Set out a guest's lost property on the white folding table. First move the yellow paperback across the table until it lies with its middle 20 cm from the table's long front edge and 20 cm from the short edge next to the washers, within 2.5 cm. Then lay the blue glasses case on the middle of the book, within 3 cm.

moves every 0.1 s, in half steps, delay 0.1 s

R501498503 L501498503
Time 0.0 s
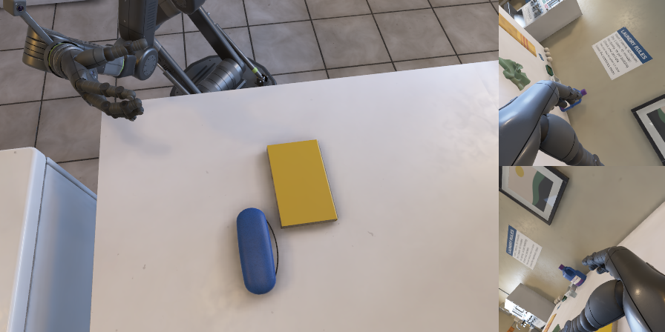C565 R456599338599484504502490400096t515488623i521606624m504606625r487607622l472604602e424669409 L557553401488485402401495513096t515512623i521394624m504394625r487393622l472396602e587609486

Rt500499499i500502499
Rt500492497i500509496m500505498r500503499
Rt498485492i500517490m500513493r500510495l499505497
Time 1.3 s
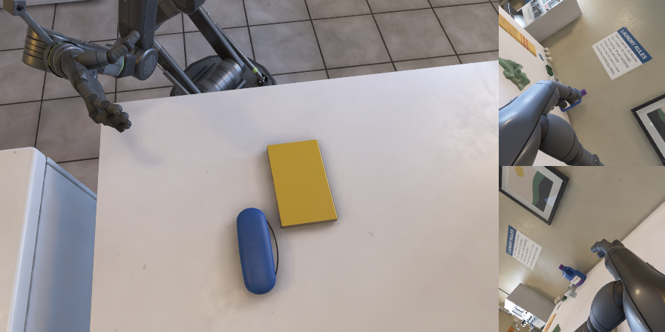C565 R456598337599485504502490401096t515464607i521630607m504630608r487631605l470623585e424668408 L557553401488485402401495513096t515512623i521394624m504394625r487393622l472396602e587609486

R514484485496502509500e475484483
R519478480494502513500e468478475
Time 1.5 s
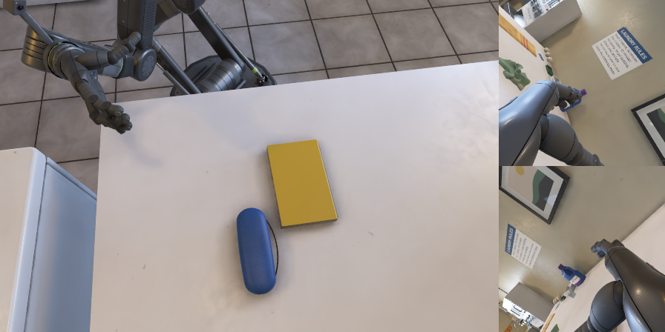C565 R457597336599487503502489401096t515464607i521630607m504631608r487631605l470623585e421667407 L557553401488485402401495513096t515512623i521394624m504394625r487393622l472396602e587609486

R524474474493504514500e467474468
R529472468492504516500e462468464
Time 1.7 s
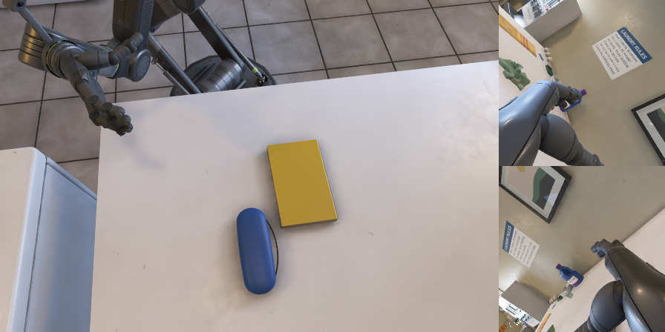C565 R459595333600492503502487401096t515464606i521630607m504631608r487631605l470624585e418664403 L557553401488485402401495513096t515512623i521394624m504394625r487393622l472396602e587609486

R536472467490504520500e459462462
R544470466487504522500e454454457
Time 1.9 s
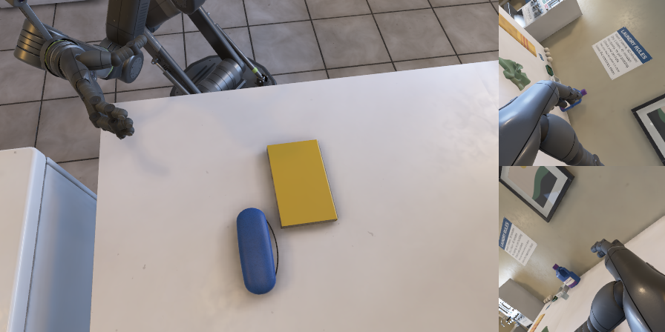C565 R462593330600498502502484401096t515464606i521630607m504631608r487631605l470624585e414660399 L557553401488485402401495513096t515512623i521394624m504394625r487393622l472396602e587609486

R551470465486506524500e455446456
R558470464484506528500e455438451
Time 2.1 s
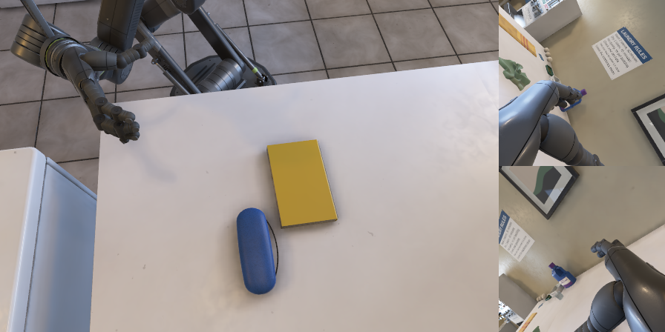C565 R467591326600506501502480402096t515464606i521630607m504631608r487631605l470624585e409655395 L557553401488485402401495513096t515512623i521394624m504394625r487393622l472396602e587609486

R566470466481506529500e457428448
R572476466478504531500e459422448
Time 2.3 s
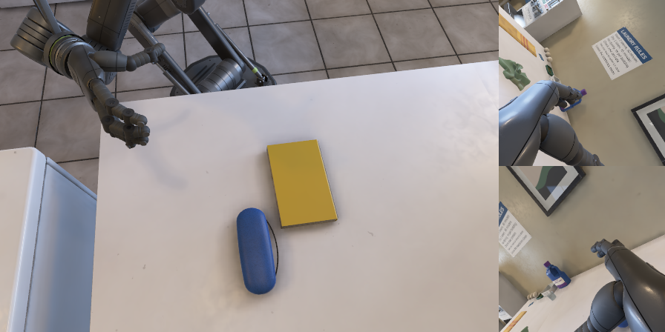C565 R473588322599516498503474403096t515464606i521630607m504631608r487631605l470624585e405648389 L557553401488485402401495513096t515512623i521394624m504394625r487393622l472396602e587609486

R578480469475502532500e461412447
R582486474473502536500e467404448
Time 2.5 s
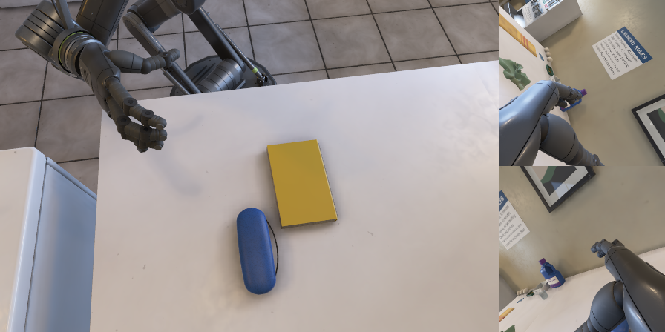C565 R480586318596527496505467406096t515464606i521630607m504631608r487631605l470624585e401639384 L557553401488485402401495513096t515512623i521394624m504394625r487393622l472396602e587609486

R587492478471502537500e476398448
R589500482468500538500e484394452
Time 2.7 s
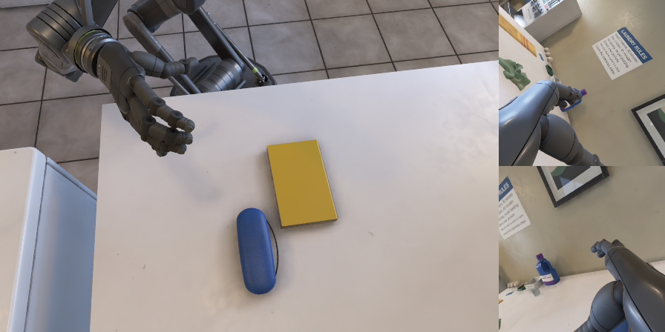C565 R489586315592538492510459409096t515464606i521630607m504631608r487631605l470624585e398628378 L557553401488485402401495513096t515512623i521394624m504394625r487393622l472396602e587609486

R591510487464496540500e497390452
R591518491464492542500e504386455
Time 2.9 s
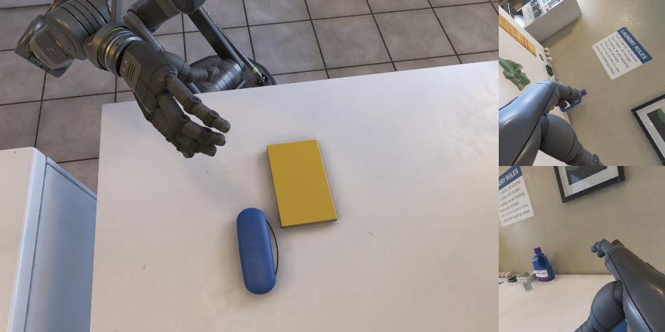C565 R497587313586549488516451415096t515464606i521630607m504631608r487631605l470624585e397617374 L557553401488485402401495513096t515512623i521394624m504394625r487393622l472396602e587609486

R589528497464490542500e512386461
R584538501462488541500
